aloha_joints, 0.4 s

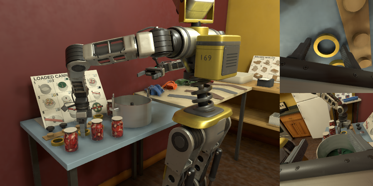R joints 59 53 -80 97 -21 55 -100, 392 -63 261, -18 98 -13, 98 18 0, 100. L joints 77 51 -117 81 87 -52 88, 444 331 14, 0 0 -100, 81 -58 0, 75. Torso joints 482. Base. Camera -482 821 469, 70 -67 -24, -69 -73 0
[1.343, 0.883, -2.045, 1.415, 1.511, -0.910, 1.536, 0.68, 1.023, 0.928, -1.394, 1.696, -0.360, 0.962, -1.751, 0.91, 0.482, 0.000, 0.000, 0.000]

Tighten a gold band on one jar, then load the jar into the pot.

[1.341, 0.886, -2.044, 1.418, 1.509, -0.903, 1.536, 0.44, 1.023, 0.928, -1.393, 1.696, -0.360, 0.962, -1.750, 0.91, 0.482, 0.000, 0.000, 0.000]
